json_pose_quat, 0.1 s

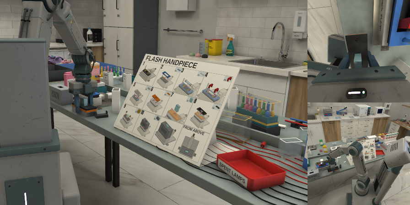R 397 -214 17, -1 1 -100, 35 -94 -1, 49. Base. Camera -893 -50 384, 91 -34 -25, -34 -94 2
{"arm": {"position": [0.397, -0.214, 0.017], "rotation": [0.004, -0.984, -0.178, 0.004], "gripper": 0.049}, "base": [0.000, 0.000, 0.000]}

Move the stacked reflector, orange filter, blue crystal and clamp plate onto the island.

{"arm": {"rotation": [0.004, -0.984, -0.178, 0.003], "gripper": 0.062}}
